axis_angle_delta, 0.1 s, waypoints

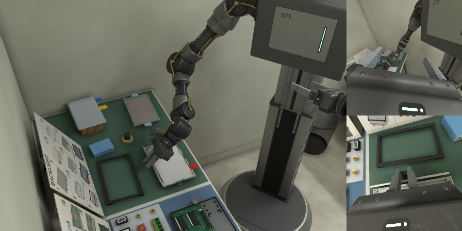R 551 -411 66, 56 -42 -71, -58 -82 3, 17. L 358 93 538, -35 -93 -9, -87 35 -35, 110. Base. Camera 1396 246 1244, -64 -40 -65, -53 85 -1

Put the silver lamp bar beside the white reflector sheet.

right position: -1.1 0.2 -0.1; rotation: 0.72 -0.47 -0.51 2.1; gripper: 0.0
left position: 0.0 0.1 0.0
base: 0.0 0.0 0.0
